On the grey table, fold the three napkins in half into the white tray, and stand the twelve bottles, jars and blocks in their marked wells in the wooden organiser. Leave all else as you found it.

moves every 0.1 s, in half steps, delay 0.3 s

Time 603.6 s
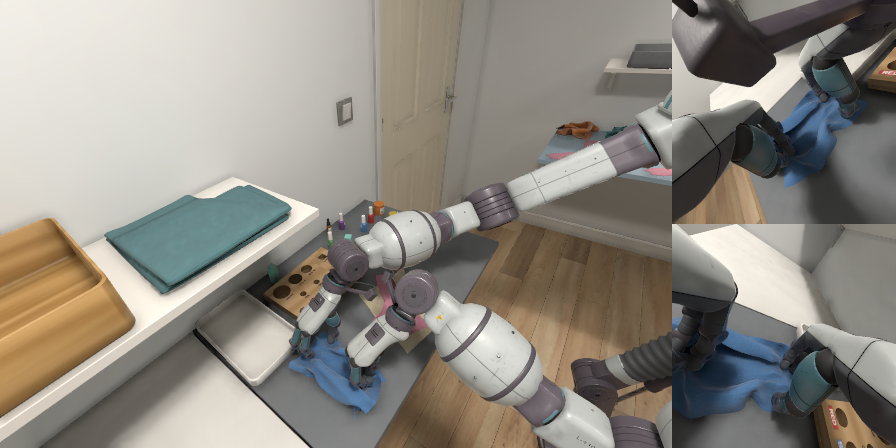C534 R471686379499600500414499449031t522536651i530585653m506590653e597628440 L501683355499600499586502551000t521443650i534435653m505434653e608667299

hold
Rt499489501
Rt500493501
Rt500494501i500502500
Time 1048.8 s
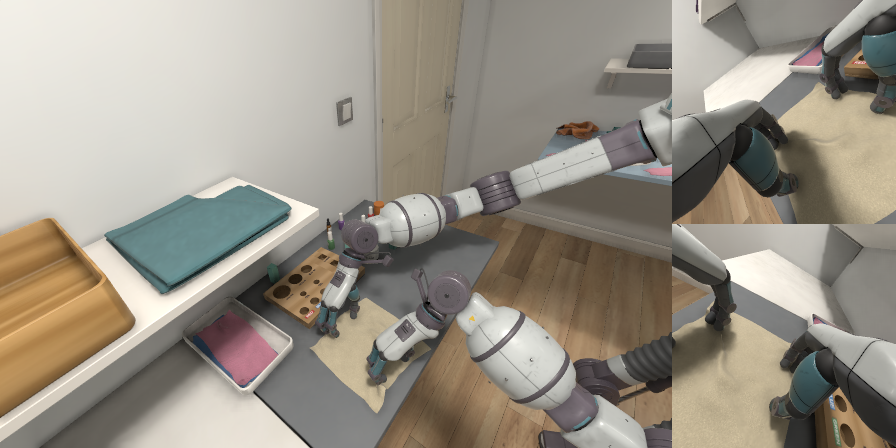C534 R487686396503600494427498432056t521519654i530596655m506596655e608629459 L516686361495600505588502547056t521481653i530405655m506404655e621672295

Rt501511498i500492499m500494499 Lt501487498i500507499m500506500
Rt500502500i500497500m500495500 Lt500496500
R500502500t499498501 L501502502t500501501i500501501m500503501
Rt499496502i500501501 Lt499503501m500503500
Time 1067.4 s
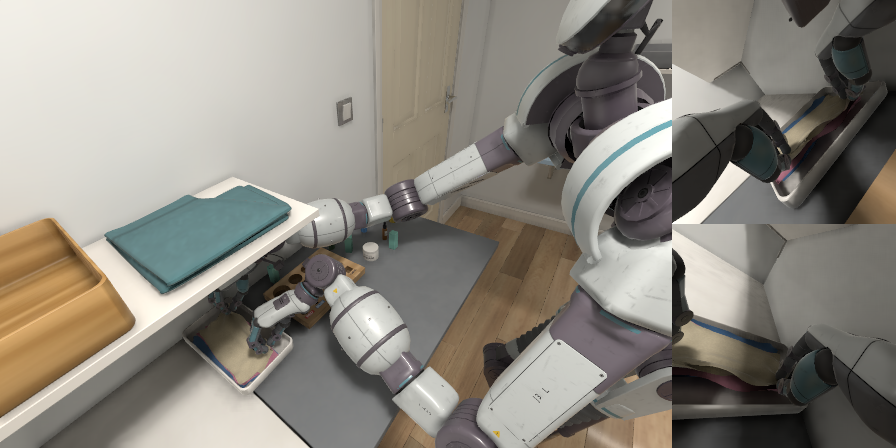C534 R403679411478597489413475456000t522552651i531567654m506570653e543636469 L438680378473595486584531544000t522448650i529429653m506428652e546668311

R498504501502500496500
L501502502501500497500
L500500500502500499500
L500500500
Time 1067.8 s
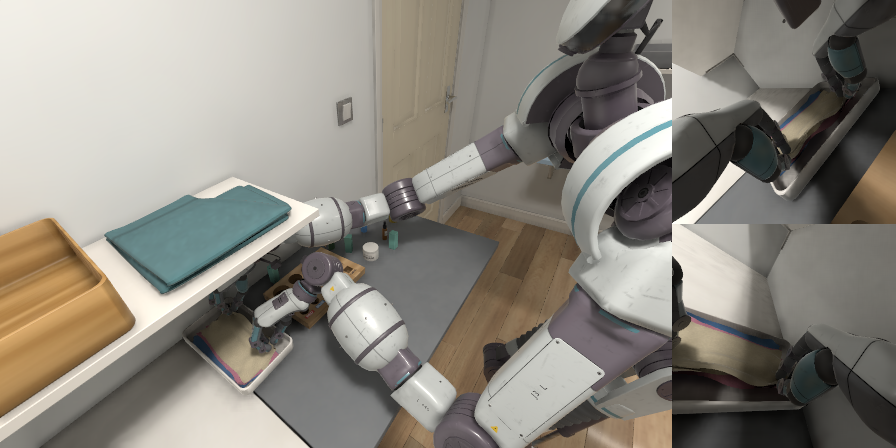C534 R403681412482598491412480456000t522552651i531567654m506570653e541634468 L439681380478597489586524545000t522448650i529429653m506428652e546668313

hold
Ri499492497
Rt501503499i499496498m500501500 Lt500499500i500503500m500499501
Rt500493501i499505500m500506501 Lt500508502i500497501m500495502
Rt500486503i500511501m500509502 Lt499515503i500493501m500493502
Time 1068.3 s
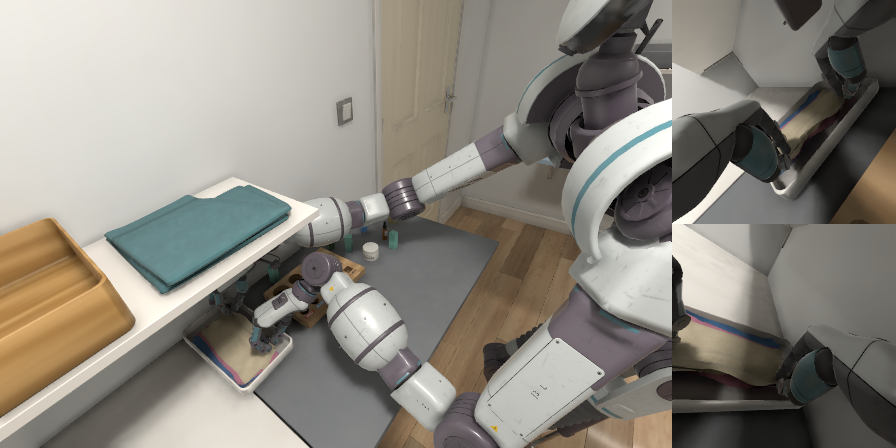C534 R403680412482598492412480456000t522552651i530568654m506570653e541634468 L439681380479597489586524545000t522448650i529429653m506428652e546668313

Rt500486502i500512501 Lt499514502i501492501
Ri500507501 Lt499509502
hold
Rt500498501m500501500
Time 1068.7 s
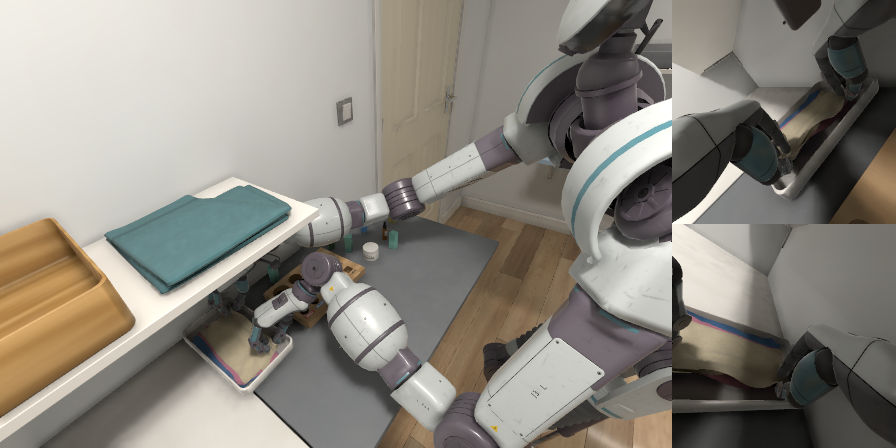C534 R403680412482598492412480456017t521540653i530577654m506578654e541634468 L439681380479597489586524545018t521460653i530423654m506421654e546668313

Rt500498501
hold
Rt500497501
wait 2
R501502502499500498500 L501500502
R505502504t499496500 L502500503501500497500
R506502506501500497500 L504500507
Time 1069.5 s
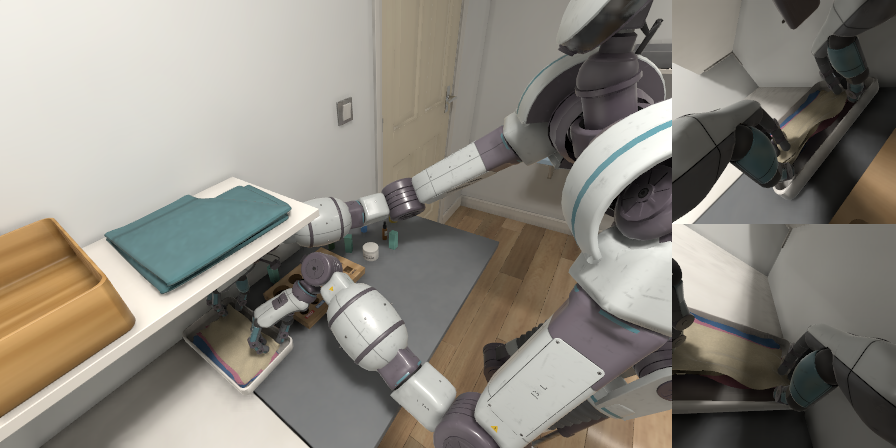C534 R403680412482598492412480456021t522538653i530579655m506579655e541634468 L439681380479597489586524545023t521464654i530421654m506421654e546668313

R507502507 L507498507502500496500
R505500509501500497500 L508500509502500496500
R508500509502500496500 L507500507502500496500
R508502509 L507500507501500494500
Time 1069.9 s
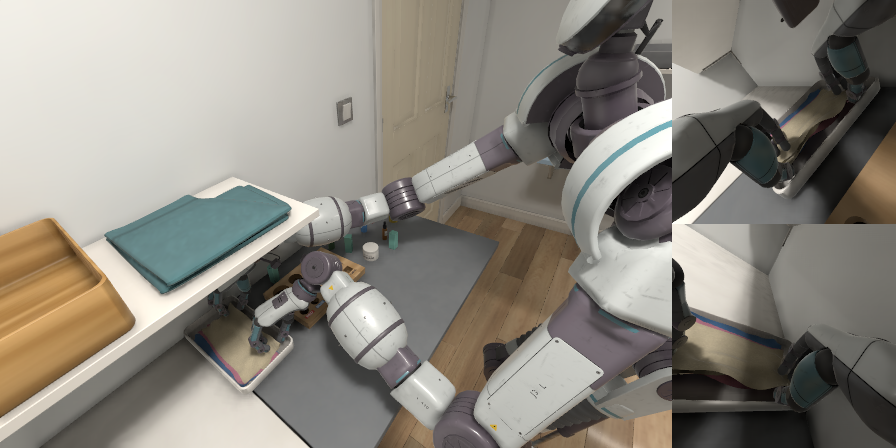C534 R404681413484598492412482456022t521537653i530579655m506579655e541634469 L440681381481598490587522545023t521464654i530421654m506421654e546668314

R508502509501500497500 L507500507
R507500507501500497500 L506498510502500496500t501500499
R505500509501500497500 L508500509502500496500
R506500506 L506500506
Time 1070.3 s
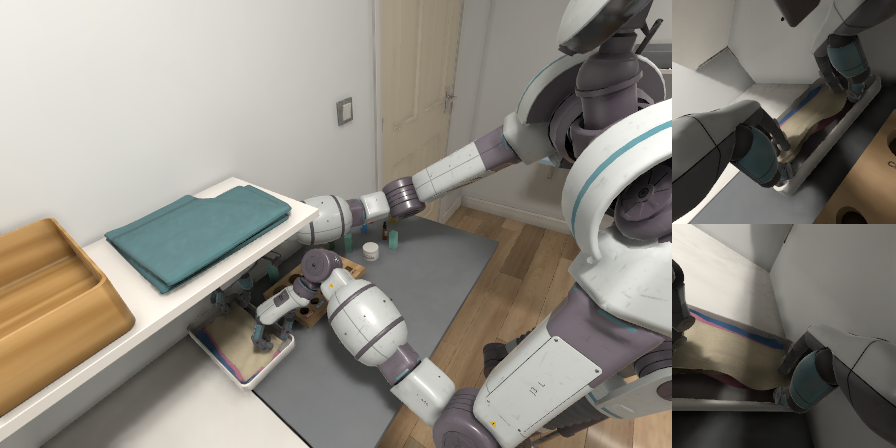C534 R406681414486599493412484456023t521536653i530579655m506579655e542634470 L442681383484598491587518546022t521463654i530421654m506421654e546668316

Rt500499501 L502500503501500497500e494498499
R501500502502500499500 L501500502
hold
Rt500499500 Lt500501501
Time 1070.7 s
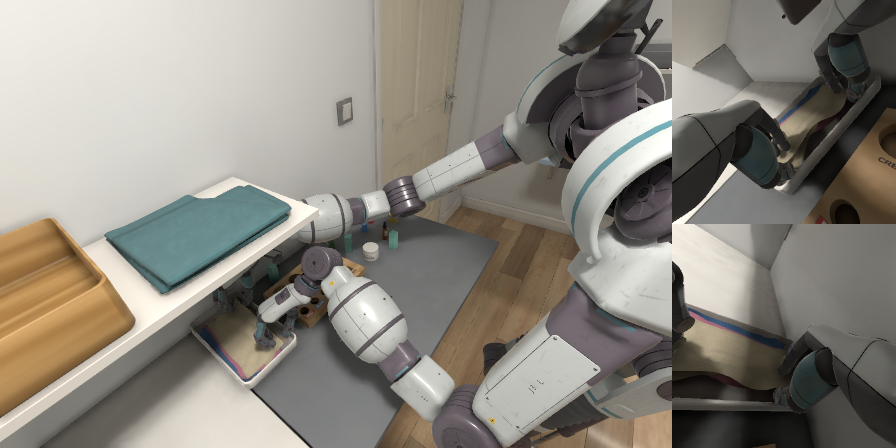C534 R407681416487599493412486456023t521536653i530579655m506579655e543634471 L443681384486599493587516546021t521462652i530421654m506421654e546668317

L501500502
hold
hold
Rt500500499
hold
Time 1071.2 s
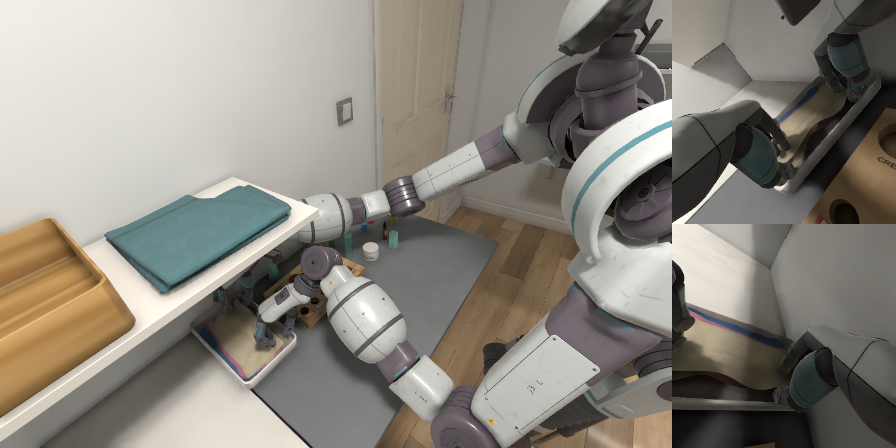C534 R407681416488599494411486456023t521536654i530579655m506579655e542633471 L443681384486599493588515546022t521463653i530421654m506421654e546668317

L501500502t500502500
Rt500501500
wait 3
R503500501 L501500502t500500501
R504500502 L502500503t500499500
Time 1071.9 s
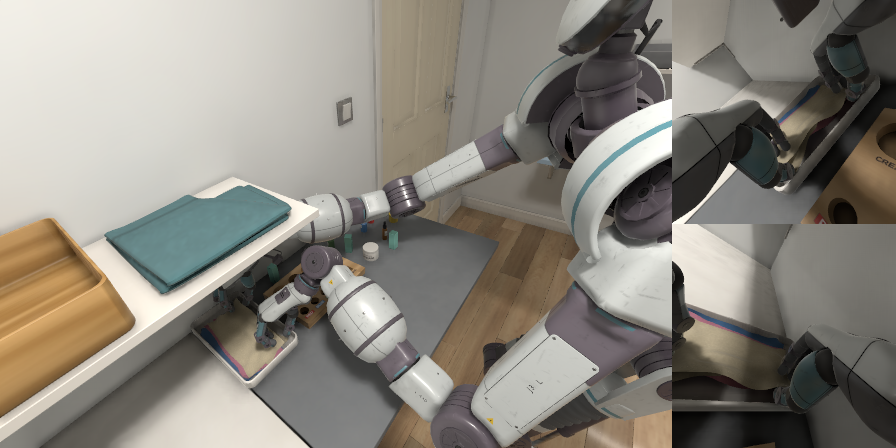C534 R407681416488599494411486456022t522537653i530579655m506579655e542633471 L443681384486599493588515546023t521464653i530421654m506421654e546668317

R506502506 L504500507
R505502509 L507500507
R506502510 L507502507
R506500510 L506502506
R505500509t499498501 L503500505
